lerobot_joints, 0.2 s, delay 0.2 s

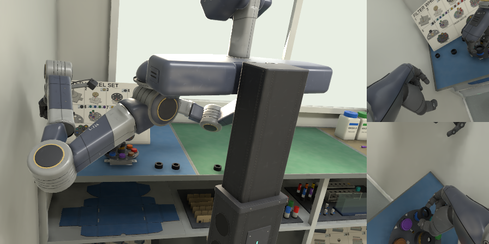R joints -14 62 -55 57 67 -68 -34, 472 206 89, 0 0 -100, 2 100 0, 17, tips 15 24 124, 16 67 125, 7 45 63, -10 42 56, -22 42 51. L joints 102 69 -64 115 76 -84 5, 373 420 216, 0 1 -100, -100 0 0, 26, tips 15 -18 125, 15 -75 125, 7 -43 74, -10 -40 66, -22 -39 60. Torso joints 612. Base. Camera -666 556 613, 82 -48 -32, -47 -88 11
{"right_j1.pos": -13.6, "right_j2.pos": 62.3, "right_j3.pos": -54.7, "right_j4.pos": 56.8, "right_j5.pos": 66.9, "right_j6.pos": -68.2, "right_j7.pos": -33.8, "right_grip.pos": 18, "right_thumb_x.pos": 15.3, "right_thumb_y.pos": 24.2, "right_thumb_z.pos": 124.1, "right_index_x.pos": 15.6, "right_index_y.pos": 67.0, "right_index_z.pos": 125.1, "right_middle_x.pos": 6.7, "right_middle_y.pos": 45.3, "right_middle_z.pos": 62.7, "right_ring_x.pos": -10.4, "right_ring_y.pos": 42.2, "right_ring_z.pos": 56.0, "right_little_x.pos": -21.9, "right_little_y.pos": 41.5, "right_little_z.pos": 51.1, "left_j1.pos": 101.8, "left_j2.pos": 69.1, "left_j3.pos": -64.4, "left_j4.pos": 115.4, "left_j5.pos": 75.9, "left_j6.pos": -84.4, "left_j7.pos": 5.0, "left_grip.pos": 27, "left_thumb_x.pos": 14.6, "left_thumb_y.pos": -18.4, "left_thumb_z.pos": 124.7, "left_index_x.pos": 15.1, "left_index_y.pos": -75.2, "left_index_z.pos": 125.3, "left_middle_x.pos": 6.6, "left_middle_y.pos": -43.5, "left_middle_z.pos": 73.8, "left_ring_x.pos": -9.8, "left_ring_y.pos": -40.1, "left_ring_z.pos": 66.0, "left_little_x.pos": -21.5, "left_little_y.pos": -39.1, "left_little_z.pos": 59.6, "t1.pos": 611.6, "forward.pos": 0.0, "left.pos": 0.0, "turn_left.pos": 0.0}

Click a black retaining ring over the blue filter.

{"right_j1.pos": -13.5, "right_j2.pos": 61.7, "right_j3.pos": -54.7, "right_j4.pos": 56.6, "right_j5.pos": 66.8, "right_j6.pos": -67.7, "right_j7.pos": -34.4, "right_grip.pos": 2, "right_thumb_x.pos": 17.3, "right_thumb_y.pos": 38.2, "right_thumb_z.pos": 121.1, "right_index_x.pos": 17.0, "right_index_y.pos": 54.0, "right_index_z.pos": 121.6, "right_middle_x.pos": 6.7, "right_middle_y.pos": 44.6, "right_middle_z.pos": 62.3, "right_ring_x.pos": -10.6, "right_ring_y.pos": 42.5, "right_ring_z.pos": 55.8, "right_little_x.pos": -21.3, "right_little_y.pos": 40.7, "right_little_z.pos": 51.7, "left_j1.pos": 101.9, "left_j2.pos": 69.1, "left_j3.pos": -64.4, "left_j4.pos": 115.4, "left_j5.pos": 76.0, "left_j6.pos": -84.4, "left_j7.pos": 4.9, "left_grip.pos": 27, "left_thumb_x.pos": 14.7, "left_thumb_y.pos": -18.5, "left_thumb_z.pos": 124.7, "left_index_x.pos": 15.2, "left_index_y.pos": -74.7, "left_index_z.pos": 125.1, "left_middle_x.pos": 6.6, "left_middle_y.pos": -43.7, "left_middle_z.pos": 73.7, "left_ring_x.pos": -9.8, "left_ring_y.pos": -40.0, "left_ring_z.pos": 65.7, "left_little_x.pos": -21.4, "left_little_y.pos": -39.1, "left_little_z.pos": 58.9, "t1.pos": 611.6, "forward.pos": -0.1, "left.pos": 0.1, "turn_left.pos": 0.0}
